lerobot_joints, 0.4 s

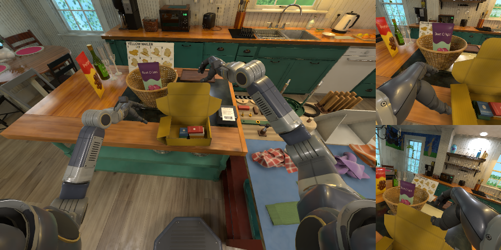R joints 31 68 -56 83 49 -48 37, 679 -64 363, 37 52 -77, 88 7 47, 31, tips 15 24 124, 24 70 126, 6 70 125, -10 41 66, -21 39 59. L joints 56 38 -55 95 41 -60 43, 601 230 197, 30 -56 -77, -92 -38 -8, 96, tips 15 12 123, 21 -102 125, 4 -106 125, -13 -106 122, -28 -102 104. Torso joints 680. Base. Head 0 49. Camera 113 1 678, 65 0 -76, 0 -100 0
{"right_j1.pos": 31.1, "right_j2.pos": 67.8, "right_j3.pos": -56.2, "right_j4.pos": 83.0, "right_j5.pos": 49.4, "right_j6.pos": -47.7, "right_j7.pos": 37.0, "right_grip.pos": 32, "right_thumb_x.pos": 15.3, "right_thumb_y.pos": 23.6, "right_thumb_z.pos": 124.4, "right_index_x.pos": 23.7, "right_index_y.pos": 69.6, "right_index_z.pos": 125.6, "right_middle_x.pos": 6.3, "right_middle_y.pos": 69.9, "right_middle_z.pos": 125.4, "right_ring_x.pos": -9.8, "right_ring_y.pos": 40.5, "right_ring_z.pos": 65.8, "right_little_x.pos": -21.5, "right_little_y.pos": 39.2, "right_little_z.pos": 59.5, "left_j1.pos": 55.6, "left_j2.pos": 38.0, "left_j3.pos": -54.9, "left_j4.pos": 95.2, "left_j5.pos": 40.6, "left_j6.pos": -59.6, "left_j7.pos": 42.6, "left_grip.pos": 100, "left_thumb_x.pos": 15.4, "left_thumb_y.pos": 12.1, "left_thumb_z.pos": 122.6, "left_index_x.pos": 21.2, "left_index_y.pos": -102.2, "left_index_z.pos": 125.3, "left_middle_x.pos": 4.1, "left_middle_y.pos": -106.4, "left_middle_z.pos": 125.4, "left_ring_x.pos": -12.9, "left_ring_y.pos": -106.3, "left_ring_z.pos": 121.5, "left_little_x.pos": -27.8, "left_little_y.pos": -101.8, "left_little_z.pos": 103.6, "t1.pos": 680.0, "forward.pos": 0.0, "left.pos": 0.0, "turn_left.pos": 0.0, "pan.pos": 0.0, "tilt.pos": 49.3}

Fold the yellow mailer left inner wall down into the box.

{"right_j1.pos": 40.0, "right_j2.pos": 64.7, "right_j3.pos": -61.2, "right_j4.pos": 92.8, "right_j5.pos": 54.8, "right_j6.pos": -46.4, "right_j7.pos": 24.7, "right_grip.pos": 31, "right_thumb_x.pos": 15.2, "right_thumb_y.pos": 23.7, "right_thumb_z.pos": 124.4, "right_index_x.pos": 23.7, "right_index_y.pos": 69.0, "right_index_z.pos": 125.6, "right_middle_x.pos": 6.3, "right_middle_y.pos": 69.3, "right_middle_z.pos": 125.4, "right_ring_x.pos": -9.8, "right_ring_y.pos": 40.6, "right_ring_z.pos": 65.7, "right_little_x.pos": -21.1, "right_little_y.pos": 39.3, "right_little_z.pos": 59.0, "left_j1.pos": 60.3, "left_j2.pos": 35.5, "left_j3.pos": -59.0, "left_j4.pos": 92.6, "left_j5.pos": 52.8, "left_j6.pos": -48.1, "left_j7.pos": 17.8, "left_grip.pos": 100, "left_thumb_x.pos": 15.5, "left_thumb_y.pos": 12.2, "left_thumb_z.pos": 122.6, "left_index_x.pos": 21.8, "left_index_y.pos": -105.7, "left_index_z.pos": 124.0, "left_middle_x.pos": 4.7, "left_middle_y.pos": -106.4, "left_middle_z.pos": 125.4, "left_ring_x.pos": -13.0, "left_ring_y.pos": -106.4, "left_ring_z.pos": 121.5, "left_little_x.pos": -28.4, "left_little_y.pos": -104.6, "left_little_z.pos": 101.9, "t1.pos": 679.5, "forward.pos": 0.1, "left.pos": -0.1, "turn_left.pos": 0.0, "pan.pos": -0.1, "tilt.pos": 49.3}
